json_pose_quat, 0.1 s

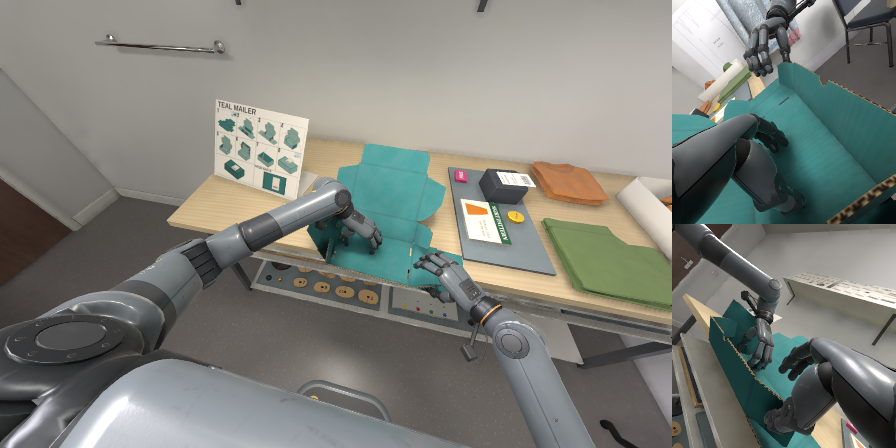R 452 -144 870, 49 43 -76, 57 50 65, 55, tips 17 10 123, 27 82 125, 6 82 125, -16 83 121. L 546 45 818, 1 0 -100, 3 100 0, 67, tips 17 -5 124, 27 -88 125, 6 -89 124, -16 -89 121. Base. Camera 121 18 1409, 64 16 -75, 24 -97 0
{"right": {"position": [0.452, -0.144, 0.870], "rotation": [0.142, 0.386, 0.856, 0.315], "gripper": 0.055, "thumb": [0.017, 0.010, 0.123], "index": [0.027, 0.082, 0.125], "middle": [0.006, 0.082, 0.125], "ring": [-0.016, 0.083, 0.121]}, "left": {"position": [0.546, 0.045, 0.818], "rotation": [0.004, 0.015, 1.000, -0.002], "gripper": 0.067, "thumb": [0.017, -0.005, 0.124], "index": [0.027, -0.088, 0.125], "middle": [0.006, -0.089, 0.124], "ring": [-0.016, -0.089, 0.121]}, "base": [0.000, 0.000, 0.000]}

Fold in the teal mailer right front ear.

{"right": {"position": [0.488, -0.134, 0.872], "rotation": [0.140, 0.387, 0.856, 0.314], "gripper": 0.053, "thumb": [0.017, 0.011, 0.123], "middle": [0.006, 0.082, 0.124]}, "left": {"position": [0.545, 0.048, 0.803], "rotation": [0.000, 0.015, 1.000, 0.004], "gripper": 0.066, "thumb": [0.016, -0.006, 0.124], "middle": [0.006, -0.088, 0.124], "ring": [-0.017, -0.089, 0.121]}}
